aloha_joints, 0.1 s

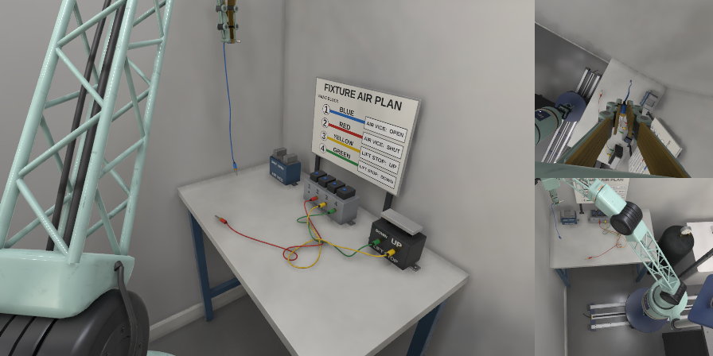R joints 38 38 44 0 97 121, 736 -557 1433, 0 0 -100, 35 -94 0, 13. Torso joints 155. Camera -235 -86 1485, 74 -47 -48, -54 -84 0
[0.670, 0.668, 0.772, 0.004, 1.699, 2.120, 0.07, 0.155]

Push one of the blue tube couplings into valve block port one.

[0.669, 0.667, 0.773, 0.004, 1.699, 2.120, 0.04, 0.155]
